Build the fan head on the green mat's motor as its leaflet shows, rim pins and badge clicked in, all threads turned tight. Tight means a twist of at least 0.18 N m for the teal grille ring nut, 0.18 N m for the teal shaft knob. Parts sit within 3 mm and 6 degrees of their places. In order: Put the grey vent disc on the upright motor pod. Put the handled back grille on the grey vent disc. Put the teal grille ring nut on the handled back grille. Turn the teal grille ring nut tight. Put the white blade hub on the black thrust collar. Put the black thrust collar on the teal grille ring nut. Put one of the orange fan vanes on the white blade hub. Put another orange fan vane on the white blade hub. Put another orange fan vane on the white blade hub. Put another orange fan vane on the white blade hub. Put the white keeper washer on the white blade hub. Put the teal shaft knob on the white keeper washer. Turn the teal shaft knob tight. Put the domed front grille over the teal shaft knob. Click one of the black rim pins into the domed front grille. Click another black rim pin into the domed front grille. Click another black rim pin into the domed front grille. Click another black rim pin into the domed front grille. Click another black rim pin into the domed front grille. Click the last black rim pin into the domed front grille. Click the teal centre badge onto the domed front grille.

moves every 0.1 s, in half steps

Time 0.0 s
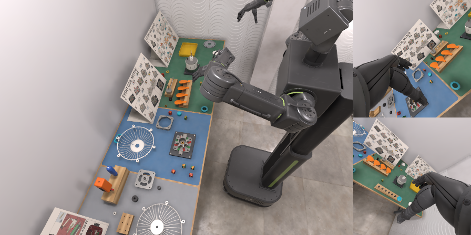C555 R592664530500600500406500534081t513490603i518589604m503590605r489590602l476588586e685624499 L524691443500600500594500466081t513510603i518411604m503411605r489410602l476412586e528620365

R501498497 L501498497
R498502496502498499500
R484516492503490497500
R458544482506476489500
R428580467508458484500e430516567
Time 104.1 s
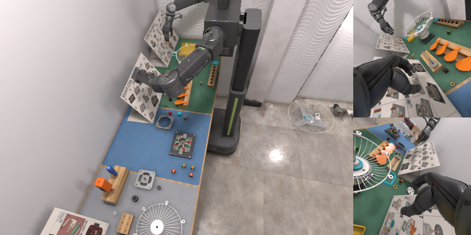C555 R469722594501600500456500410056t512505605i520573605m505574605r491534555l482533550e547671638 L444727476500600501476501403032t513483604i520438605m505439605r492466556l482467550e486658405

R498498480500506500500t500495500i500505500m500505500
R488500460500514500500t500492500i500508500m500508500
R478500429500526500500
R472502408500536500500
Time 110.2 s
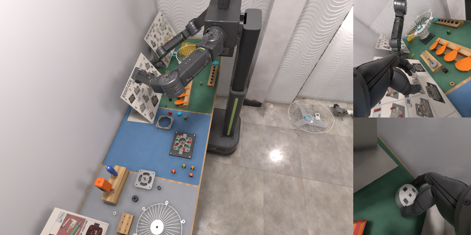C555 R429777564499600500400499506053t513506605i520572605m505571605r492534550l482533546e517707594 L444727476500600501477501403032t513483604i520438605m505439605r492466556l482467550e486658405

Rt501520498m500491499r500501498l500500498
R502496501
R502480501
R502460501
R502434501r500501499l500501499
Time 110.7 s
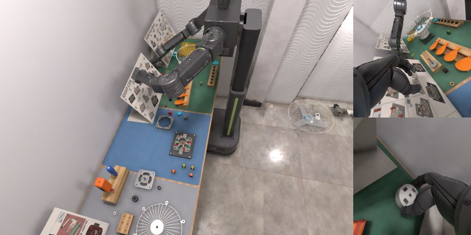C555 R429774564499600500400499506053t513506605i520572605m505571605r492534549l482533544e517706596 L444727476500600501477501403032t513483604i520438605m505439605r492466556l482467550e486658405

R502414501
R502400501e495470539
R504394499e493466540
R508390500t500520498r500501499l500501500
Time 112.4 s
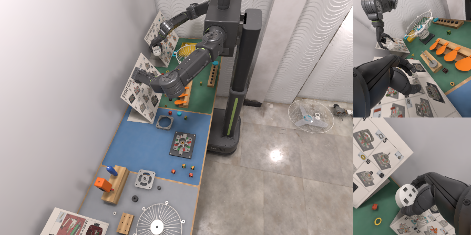C555 R446726560499600500400499506053t512506605i520572605m505571605r492536547l482535543e518689617 L444727476500600501476501403032t513483604i520438605m505439605r492466556l482467550e486658405

B498501500
B490505500
B480511500
B470516500
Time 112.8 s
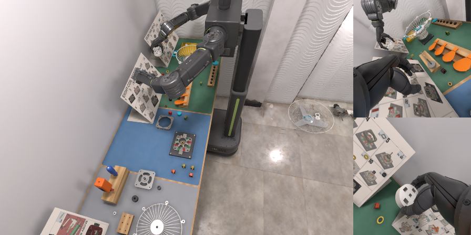C555 R449726558499600500400499506053t513506605i520572605m505571605r492536547l482535543e522689614 L447727474501600501476501403032t513483604i520438605m505439605r492466556l482467550e490658402

B461521501
B453525501
B447528501
B444529501
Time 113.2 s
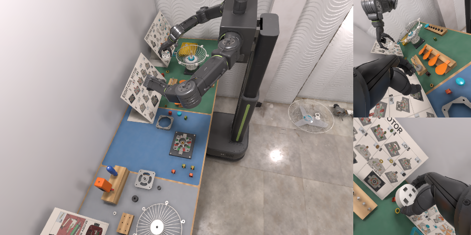C555 R466725542499600500400499506053t513506605i520572605m505571605r492536547l482535543e538689600 L465727458500600501477501403032t513483604i520438605m505439605r492466556l482467550e506658387

B442530501
B443530500
B445529500
B450527501
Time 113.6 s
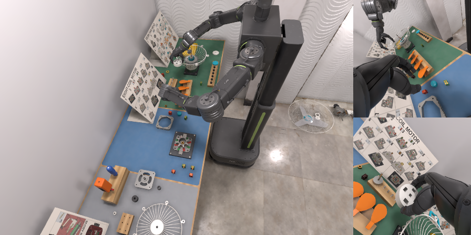C555 R487725523499600500400499506053t513506605i520572605m505571605r492536547l482535543e559689581 L486727439500600502477501403032t513483604i520438605m505439605r492466556l482467550e527658369

B456523501
B464519501
B473514500
B483509500
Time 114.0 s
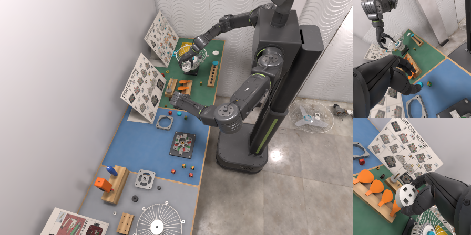C555 R501725510499600501400499506053t513506605i520572605m505571605r492536547l482535543e572689569 L500727427500600502477502403032t513483604i520438605m505439605r492466556l482467550e541658357

hold
B500505500
B503511500
B504520500
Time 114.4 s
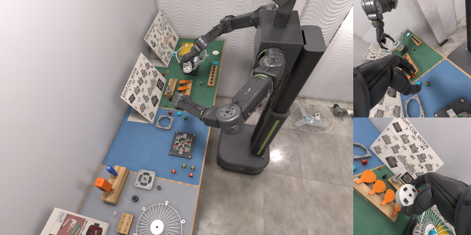C555 R501726509499600500400499506053t513506605i520572605m505571605r492536547l482535543e573689566 L500727425500600501477501403032t513483604i520438605m505439605r492466556l482467550e541658353

B506527500
B507535500
B508541500
B509547500
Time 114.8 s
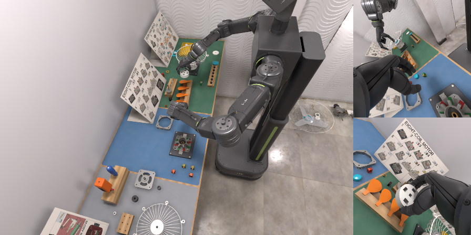C555 R496725497499600500400499506053t513506605i520572605m505571605r492536547l482535543e567689552 L495727413500600501477501403032t513483604i520438605m505439605r492466556l482467550e536658340

B510552500
B511556500
B511559501
B512562501
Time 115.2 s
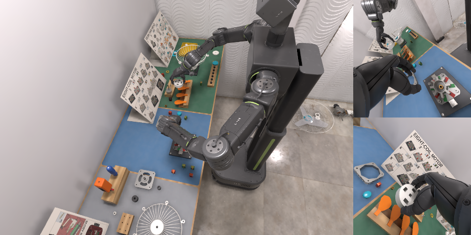C555 R486726476499600500400499506053t513506605i520572605m505571605r492536547l482535543e557689530 L485727392500600501477501403032t513483604i520438605m505439605r492466556l482467550e526658318

B512563500
B512563500
B512563500
B512561500
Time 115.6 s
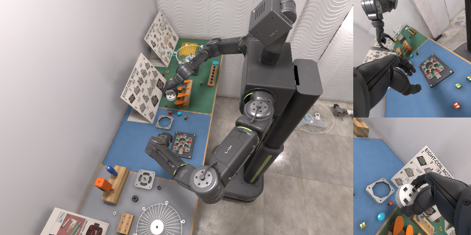C555 R473726446499600500400499506053t513506605i520572605m505571605r492536547l482535543e545689505 L472727363500600501477501403032t513483604i520438605m505439605r492466556l482467550e514658292

B511558500
B510554501
B510550500
B509544500
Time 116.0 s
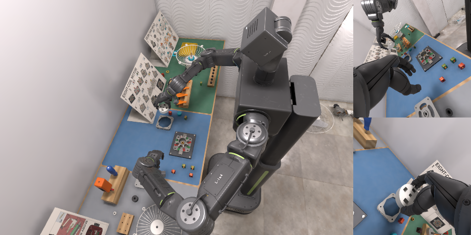C555 R465726426499600501400499505053t513506605i520572605m505571605r492536547l482535543e535689483 L463727343500600502477502403032t513483604i520438605m505439605r492466556l482467550e504658270

B507538500
B506531500
B505524500
B503516500
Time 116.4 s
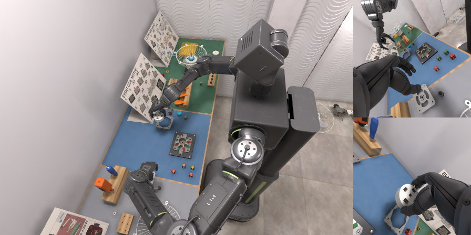C555 R458726412499600501400499506053t513506605i520572605m505571605r492536547l482535543e530689470 L457727328500600502477502403032t513483604i520438605m505439605r492466556l482467550e498658257

B501508500
hold
hold
hold
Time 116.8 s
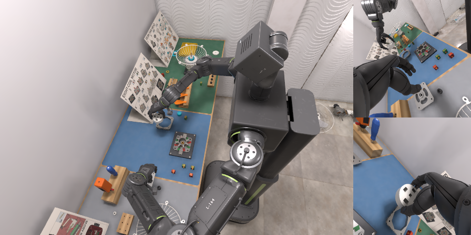C555 R457726410499600500400499506053t513506605i520572605m505571605r492536547l482535543e529689468 L456727326500600501477501403032t513483604i520438605m505439605r492466556l482467550e498658255

hold
hold
hold
hold
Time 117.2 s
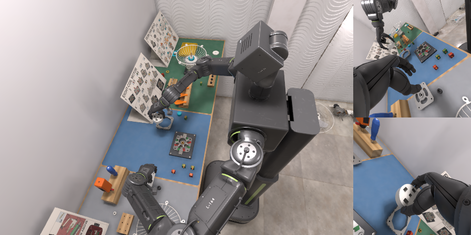C555 R457726409499600500400499506053t513506605i520572605m505571605r492536547l482535543e529689468 L456727326500600501477501403032t513483604i520438605m505439605r492466556l482467550e498658255

hold
L502518501
L501540502
L501564502
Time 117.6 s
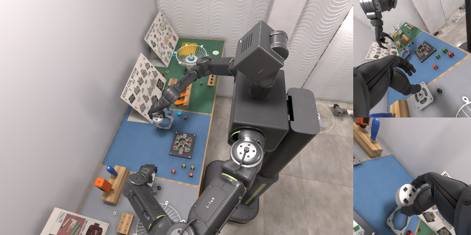C555 R457726410499600500400499506053t513506605i520572605m505571605r492536547l482535543e529689468 L456730326500600501477501403032t513483604i520438605m505439605r492466556l482467550e497659256

L501574502
L501582502
L502584501
L502584501e481536528
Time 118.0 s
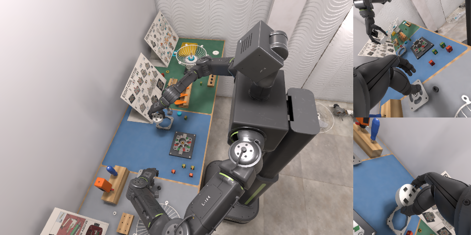C555 R457726409499600500400499506053t513506605i520572605m505571605r492536547l482535543e529689468 L455743326501600502477502403032t513483604i520438605m505439605r492466556l482467550e495665259

L502584501
L500582500
L500584500
L501584502
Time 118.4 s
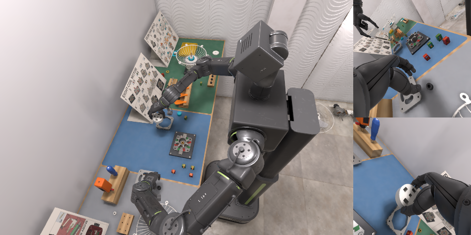C555 R457726409499600500400499506053t513506605i520572605m505571605r492536547l482535543e529689468 L455758326501600502477502403032t513483604i520438605m505439605r492466556l482467550e492672264

L501582502
L501570502
L502556499
L502534499
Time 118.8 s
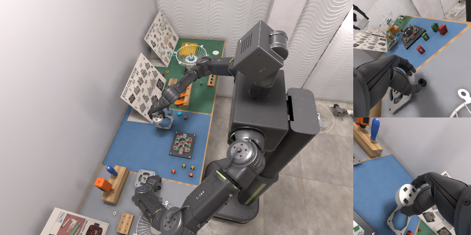C555 R457726409499600500400499506053t513506605i520572605m505571605r492536547l482535543e529689468 L455771326501600502477502403032t513483604i520438605m505439605r492466556l482467550e492680269

hold
hold
L502498501498500501500
hold
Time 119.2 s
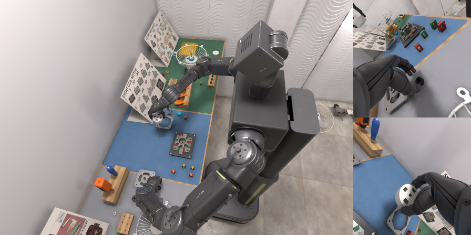C555 R457726409499600500400499506053t513506605i520572605m505571605r492536547l482535543e529689468 L455773326500600501477501403032t513483604i520438605m505439605r492466556l482467550e492682270

L502498501
hold
L502502501
L503510503e491504513
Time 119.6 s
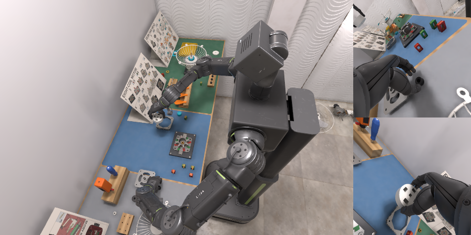C555 R457726409499600500400499506053t513506605i520572605m505571605r492536547l482535543e529689468 L455773326500600501477501403032t513483604i520438605m505439605r492466556l482467550e492681270

L503516503
L502520501
L502518501
L502514499
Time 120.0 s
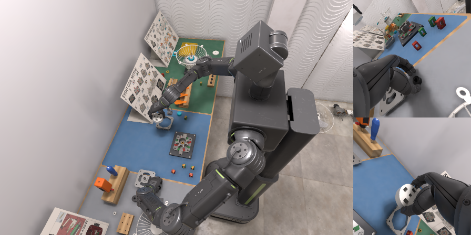C555 R457726409499600500400499506053t513506605i520572605m505571605r492536547l482535543e529689468 L455777327500600501477501403032t513483604i520438605m505439605r492466556l482467550e491683272

L502510499
hold
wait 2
Lt500497500i500502500m500503500
Lt500495500i500504500m500505500
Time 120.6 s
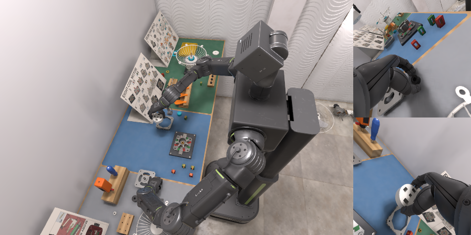C555 R457726409499600500400499506053t513506605i520572605m505571605r492536547l482535543e529689468 L455778326500600501477501403031t513482604i520438605m505439605r492466556l482467550e491684273

Li500504500m500505500
L502498501t500496500i500504500m500505500
Lt500496500i500504500m500505500
Lt500496500i500504500m500505500
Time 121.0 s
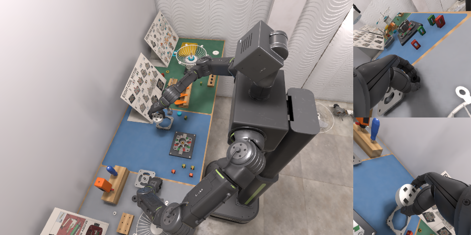C555 R457726409499600500400499506053t513506605i520572605m505571605r492536547l482535543e529689468 L455778327500600501477501403020t513477604i520443605m505445606r492466556l482467550e491684273

Lt500496500i500504500m500506500
Lt500501500i500504500m500501499
Li500504500
Li500505500
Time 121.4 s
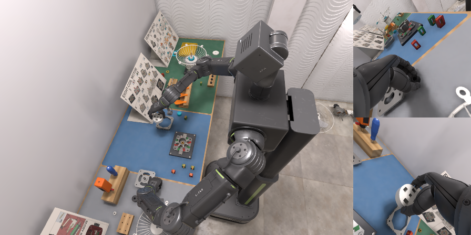C555 R457726409499600500400499506053t513506605i520572605m505571605r492536547l482535543e529689468 L455778327500600501477501403018t513478605i520448605m505447605r492466556l482467550e491684273

Lt500494499i500501500m500503499
Lt501488497i499502499m500506499r500500498l500500498
hold
Lt501489497i499503498m500505498r500500497l501500498
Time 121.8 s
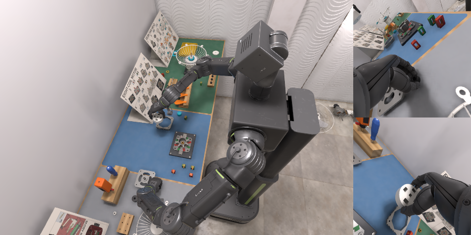C555 R457726409499600500400499506053t513506605i520572605m505571605r492536547l482535543e529689468 L455778327500600501477501403016t513476604i520448605m505448606r492466554l482467549e491684273

Lt501489497i500504498m500506497l501500498
Lr500500498
Lr500500498l500500498
Lt500489497r500500498l500500498
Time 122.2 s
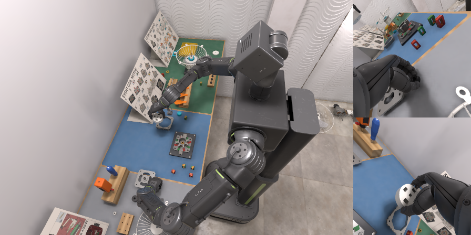C555 R457726409499600500400499506053t513506605i520572605m505571605r492536547l482535543e529689468 L455778327500600501477501403015t513476604i520448605m505448605r492466552l483467546e491684273

hold
R505496509 L502488501r500500498l500500498
R509492525e508476523 L502472501
R513486548e518454543 L502448501
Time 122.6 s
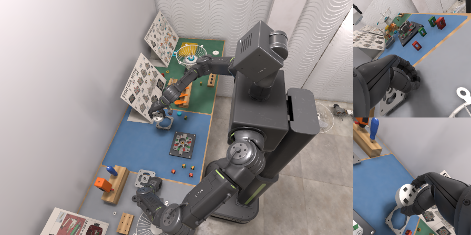C555 R457725411499600500400499506053t513506605i520572605m505571605r492536547l482535543e529688469 L455776327500600501477501403015t513476604i520448604m505448605r492466550l482467545e491683272

R520480573e531436560 L502424501r500499498l500499499
R524474595e552438567 L504410513500498500500
R528470608e568446564 L505408534500492500500t500488497m500507497l500499499
R529470612e574452556 L508414564500484500500t500487496i499504499m500508496r499499499l500499499
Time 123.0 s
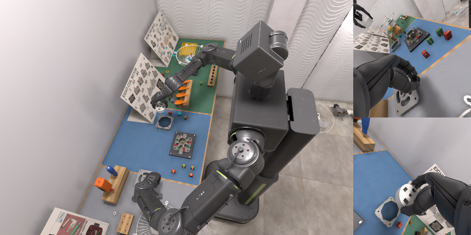C555 R461721427499600500400499505053t513506605i520572605m505571605r492536547l482535543e537678480 L455761330500600500480500402014t513475604i520449604m505448605r492465548l482466543e491674267

R528472606e574458548 L507426593500476500500t501485496i499505499m500509496
R523476589e560460537 L507434614502470499500
R518482565e544472525 L508438624502466499500r500499499
R512488542 L509438628502466499500
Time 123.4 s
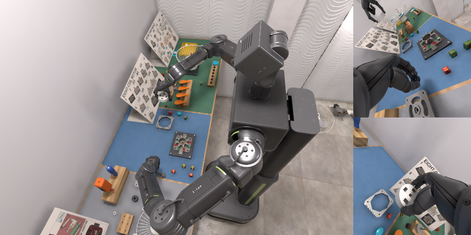C555 R465717442499600500400499505053t513506605i520572605m505571605r492536547l482535543e548671487 L456750349499600500497500400014t514475604i520449605m506448605r491464547l482465543e485666271

L511438628502466499500
R504496507 L510438626502466499500e448444589
L512438625502466499500e459464584
L513438627502466499500
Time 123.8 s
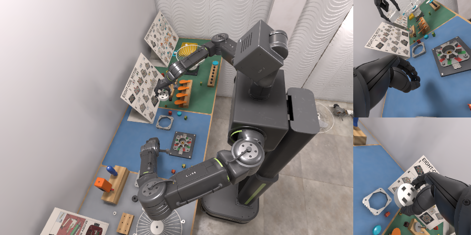C555 R465717444499600500400499506053t513506605i520573605m505570605r492536547l482535543e550670488 L457740371500600500517500401014t514475604i520449605m506448605r492464547l482465543e476657285

L510438626502464499500
L508438626502464499500
L508438626502464501500
L508440624502466501500e484502598
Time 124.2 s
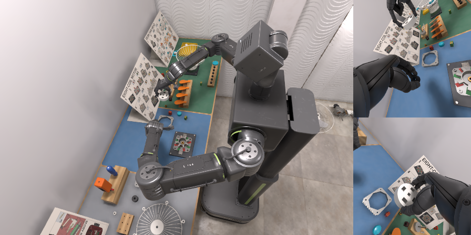C555 R465717444499600500400499506053t513506605i520573605m505570605r492536547l482535543e550670488 L458729393500600500536500407014t514475605i520449605m506448605r492464547l482465543e472658299

L508444618502466501500
L507452600502472499500
L506462575502478499500
L505474546502486499500
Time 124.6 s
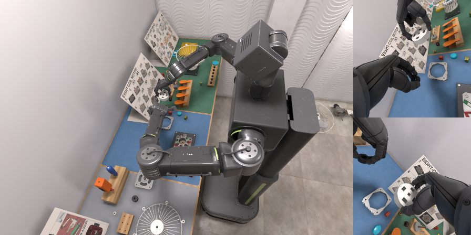C555 R465717444499600500400499506053t513506605i520573605m505570605r492536547l482535543e550670488 L459722409500600501550501414014t514475605i520449605m506448605r492464547l482465543e471657314

L504486522t500488496i499503499
L502494506501496502500t499490497i499502499m499508497
hold
Lm499507497
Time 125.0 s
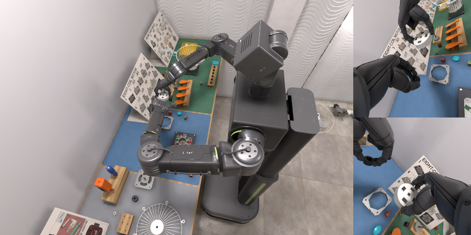C555 R465717444499600500400499506053t513506605i520573605m505570605r492536547l482535543e550670488 L459721411499600501552501415015t513475604i520449605m505448605r492464547l482465543e471657318

Li500502500
hold
hold
R501498496 L503500495
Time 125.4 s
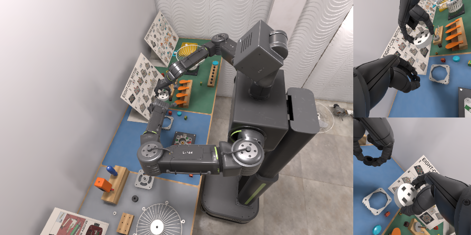C555 R465717444499600500400499506053t513506605i520573605m505570605r492536547l482535543e550670488 L459721411499600501552501415015t513475604i520448605m505448605r492464547l482465543e471657318

R500498494
hold
L501498496
hold
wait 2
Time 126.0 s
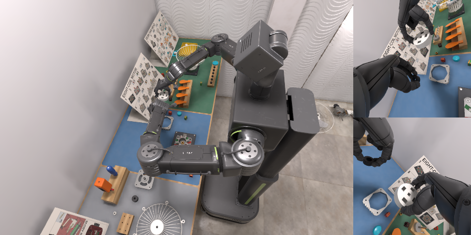C555 R465717443499600500400499506053t513506605i520573605m505570605r492536547l482535543e550670487 L459721411499600501552501415015t513475604i520448605m505448605r492464547l482465543e471657317

Rt502519498m501493500 B500498499
B500493497
B500485494
B500476490
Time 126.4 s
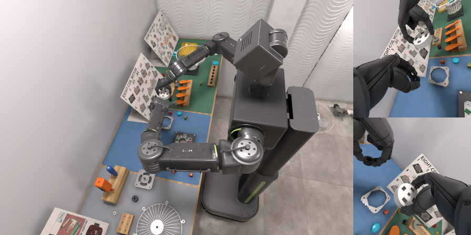C555 R467717448499600501400499507053t513506605i520573605m506570606r492536547l482535543e552670491 L460721416499600501551502414015t513475604i520448605m505448605r492464547l482465543e471657321

B500468487
B499461484
B499454481
B499449479
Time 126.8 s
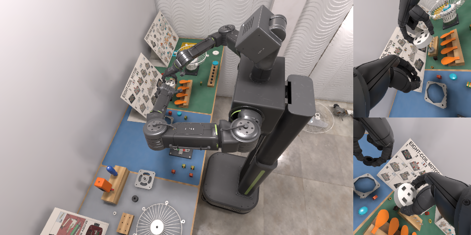C555 R475717468499600501401499511053t513506605i520573605m506570606r492536547l482535543e562670508 L467721436499600501548501412015t513475604i520448605m505448605r492464547l482465543e473657342

B499445477
B499442476
B499439475
B499439475
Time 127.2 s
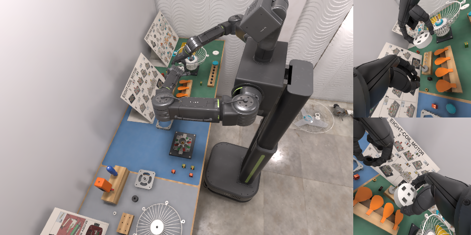C555 R491717504499600500402499519053t513506605i520573605m506570606r492536547l482535543e579670532 L481721472499600501540501408015t513475604i520448605m505448605r492464547l482465543e479657374

B499440475
B499442476
R501496493 B499445478
B499449479
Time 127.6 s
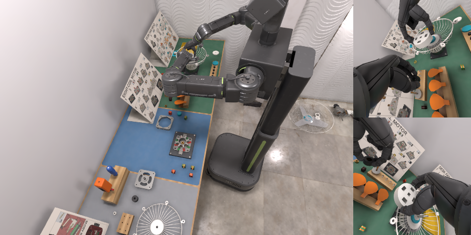C555 R508717533499600500403499526053t513506605i520573605m506570606r492536547l482535543e598670556 L495721503499600501534501406015t513475604i520448605m505448605r492464547l482465543e487657405

B499455481
B499461484
B500468487
B500477490
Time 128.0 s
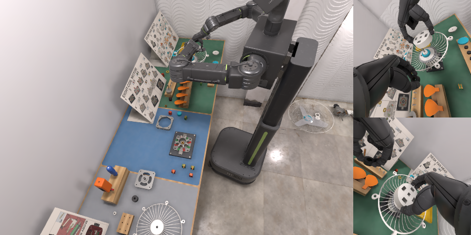C555 R520717552499600500405499530053t513506605i520573605m506570606r492536547l482535543e612670572 L506721522499600501529501404015t513475604i520448605m505448605r492464547l482465543e493657426

B500485494
B500493497
B505493496
Lt498491497m500508496 B514484491
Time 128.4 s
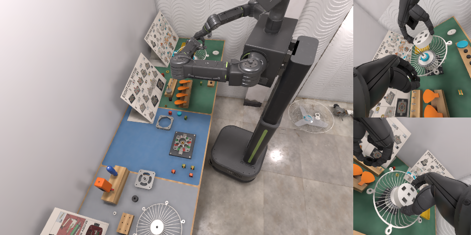C555 R522716556499600501405499532053t513506605i520573605m506570606r492536547l482535543e615670576 L508720526499600502528502404015t513475604i520448605m505448605r492464547l482465543e495657432

B523471485
B530462481
B533459479
Lt500489498 B531461479
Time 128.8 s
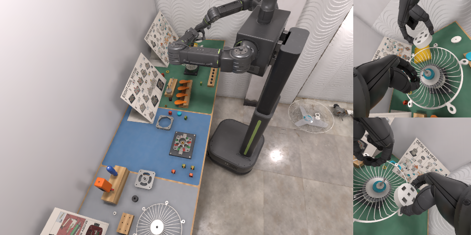C555 R525718584499600500407499537053t513506605i520573605m506570606r492536547l482535543e619670594 L509721555500600501522501403015t512476604i520449605m505449605r492464547l482465543e491658458

B526468483
B517479489
B507491496
hold
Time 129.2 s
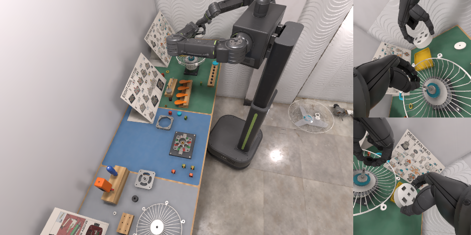C555 R527717594499600500408499540053t513506605i520573605m506570606r492536547l482535543e622670606 L511721566499600501520501402015t512476605i520449605m505448605r492464547l482465543e489657473

hold
hold
hold
hold
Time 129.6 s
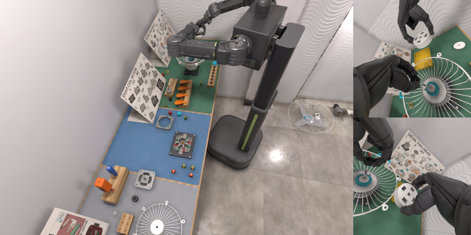C555 R527717593499600501408499540053t513506605i520573605m506570606r492536547l482535543e622670606 L511721565500600501520501402015t512476605i520449605m505448605r492464547l482465543e489657473

hold
hold
Lt501489497
Rt500519498i499489500m500493498 L501498494
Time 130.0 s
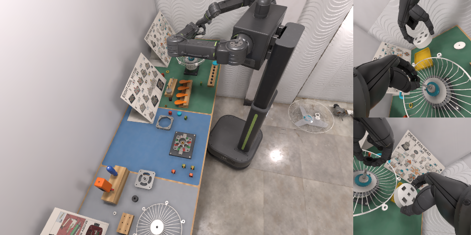C555 R527717593499600501408499540053t513506605i520573605m506570606r492536547l482535543e622670606 L511721565499600501520501402015t513476605i520449605m505448605r492464547l482465543e489657473

hold
hold
L500502497
L499514496
